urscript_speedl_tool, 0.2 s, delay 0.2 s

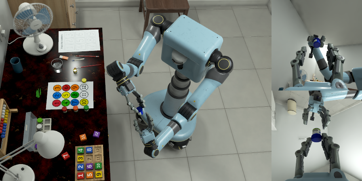R 117 1342 794, 57 51 -65, 75 1 66, 30. L 134 1405 774, -31 -87 38, 88 -11 46, 60. Camera 1753, 6 83 56, 100 -7 0

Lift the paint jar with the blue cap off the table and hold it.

speedl(in_tool([-0.004, 0.001, 0.001, 0.00, 0.00, 0.00]), a=5) # right
rq_move(223) # right
speedl(in_tool([-0.003, 0.004, 0.044, 0.00, 0.00, 0.00]), a=5) # left
rq_move(142) # left
